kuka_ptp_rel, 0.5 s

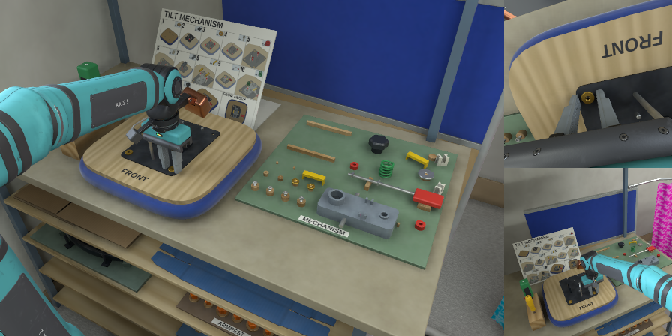R joints 31 -12 120 0 71 13, 453 -240 72, 0 0 -100, 70 72 0, 27. Base. Camera -415 -235 739, 76 -18 -63, -25 -97 -1

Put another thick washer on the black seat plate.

PTP_REL {A1 6.08, A2 1.11, A3 -4.34, A4 0.01, A5 3.25, A6 -6.08}
